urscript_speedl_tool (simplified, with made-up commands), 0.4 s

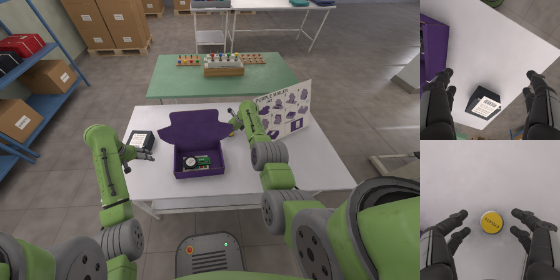R 126 727 622, -24 93 28, 77 1 63, 77, tips 18 -47 147, 18 47 147, -18 47 147, -18 -47 146. L -341 622 332, -1 99 17, -88 7 -46, 126, tips 18 74 147, 18 -74 147, -18 -74 147, -18 74 147. Base. Head -7 53. Camera 768, 0 80 60, 100 0 0

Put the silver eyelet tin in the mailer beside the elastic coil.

right: speedl(in_tool([0.007, 0.003, 0.056, -0.02, -0.05, 0.03]), a=5)
right: rq_move(115)
right: set_thumb([0.000, 0.013, 0.000])
right: set_index([0.000, -0.013, 0.000])
right: set_middle([0.000, -0.013, 0.000])
right: set_ring([0.000, 0.014, 0.000])
left: speedl(in_tool([-0.001, 0.000, 0.001, 0.00, 0.00, 0.00]), a=5)
left: rq_move(0)
left: set_thumb([0.000, 0.000, 0.000])
left: set_index([0.000, 0.000, 0.000])
left: set_middle([0.000, 0.000, 0.000])
left: set_ring([0.000, 0.000, 0.000])
set_base([0.000, 0.000, 0.000])
set_head([0.00, 0.00])
